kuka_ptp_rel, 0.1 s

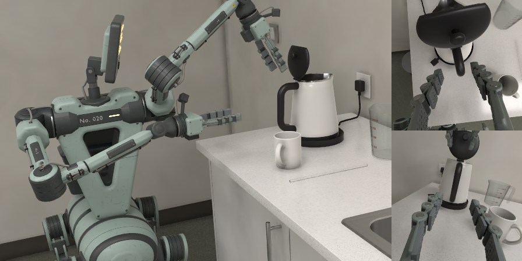R joints 76 2 -79 106 -121 15 21, 346 365 142, -11 99 0, 99 11 0, 53. L joints 116 -12 54 102 62 95 -10, 312 543 268, 5 45 -89, 99 8 9, 53. Torso joints 294. Camera 2044 -277 642, -92 28 -28, 32 94 -8

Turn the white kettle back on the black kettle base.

R: PTP_REL {A1 1.71, A2 4.22, A3 -0.99, A4 2.95, A5 2.58, A6 -1.76, A7 -0.60}
L: PTP_REL {A1 0.74, A2 -0.13, A3 0.53, A4 2.24, A5 2.17, A6 -0.43, A7 0.10}
SET_torso({t1 -1.6})
